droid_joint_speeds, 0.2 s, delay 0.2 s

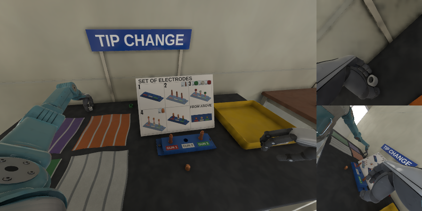R joints 82 41 -59 79 124 -73 -62, 552 -129 158, -1 39 -92, -3 92 39, 35, tips 15 22 124, 21 72 125, 4 72 125. L joints 48 66 -1 33 53 -56 -8, 437 804 19, 0 0 -100, -73 -68 0, 47, tips 15 -16 124, 21 -78 125, 4 -78 126. Torso joints 226. Base. Head 34 34. Camera 175 50 478, 68 47 -57, 56 -83 0

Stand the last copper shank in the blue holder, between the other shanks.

[0.00, 0.00, 0.00, 0.00, 0.00, 0.00, 0.00, 0.64, 0.000, 0.000, 0.000, 0.000, 0.000, 0.000, 0.000, 0.000, 0.000, 0.00, 0.00, 0.00, 0.00, 0.00, 0.00, 0.00, 0.64, 0.000, -0.046, 0.000, 0.000, 0.040, 0.000, -0.001, 0.043, 0.000, 0.000, 0.000, 0.000, 0.00, 0.00, 0.00]
